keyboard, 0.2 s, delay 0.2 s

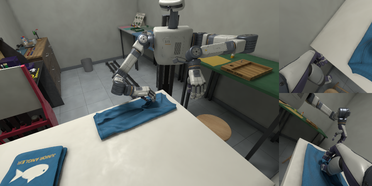R 47 526 662, 50 87 4, 86 -50 8, 15, tips 15 33 124, 21 62 125, 4 62 126, -13 60 122, -27 63 110. L 272 458 614, 0 100 0, -4 0 100, 42, tips 15 -18 124, 21 -75 126, 4 -76 125, -12 -76 122, -27 -78 109. Base. Camera 1362, -3 58 81, 100 5 0

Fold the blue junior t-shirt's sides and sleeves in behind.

R> a3 x12 index 0 -4 -1 middle 0 -2 0 ring 0 -3 0 little 0 -3 0
